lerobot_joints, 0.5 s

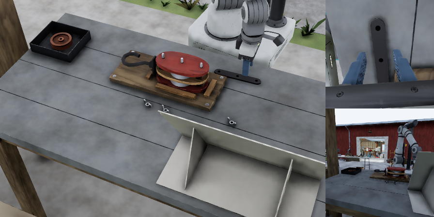R joints -40 2 137 0 41 -60, 307 204 877, 0 0 -100, 99 17 0, 42. Torso joints 387. Base. Camera 1413 615 1932, -56 -39 -73, -53 84 -4
{"j1.pos": -39.7, "j2.pos": 1.8, "j3.pos": 137.4, "j4.pos": -0.4, "j5.pos": 40.9, "j6.pos": -59.6, "grip.pos": 38, "t1.pos": 386.7, "forward.pos": 0.0, "left.pos": 0.0, "turn_left.pos": 0.0}

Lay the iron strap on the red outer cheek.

{"j1.pos": -39.6, "j2.pos": 2.7, "j3.pos": 138.1, "j4.pos": -0.2, "j5.pos": 39.2, "j6.pos": -59.8, "grip.pos": 38, "t1.pos": 386.6, "forward.pos": -0.2, "left.pos": 0.0, "turn_left.pos": 0.0}
